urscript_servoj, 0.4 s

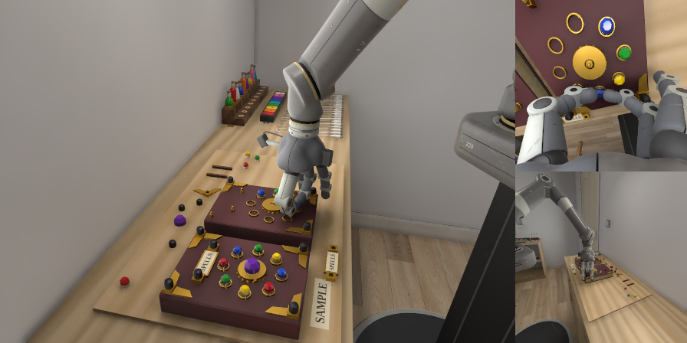R joints -25 50 -55 126 55 50 45, 452 -156 59, 1 0 -100, -73 -69 -1, 8, tips 0 -18 158, 30 97 175, 0 13 159, -30 96 175. Torso joints 797. Base. Camera 707 467 502, -22 -85 -47, -97 24 3
servoj([-0.4449, 0.8722, -0.9562, 2.2018, 0.9634, 0.8697, 0.7925])
rq_move(241)
set_thumb([0.000, -0.018, 0.158])
set_index([0.030, 0.097, 0.175])
set_middle([0.000, 0.013, 0.159])
set_ring([-0.030, 0.096, 0.175])
set_torso([0.797])
set_base([0.000, 0.000, 0.0000])

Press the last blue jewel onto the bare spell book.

servoj([-0.4597, 0.8649, -0.9705, 2.2027, 0.9342, 0.8805, 0.8132])
rq_move(255)
set_thumb([0.000, 0.001, 0.146])
set_index([0.030, 0.095, 0.176])
set_middle([0.000, -0.017, 0.139])
set_ring([-0.030, 0.095, 0.176])
set_torso([0.796])
set_base([0.000, 0.000, -0.0002])
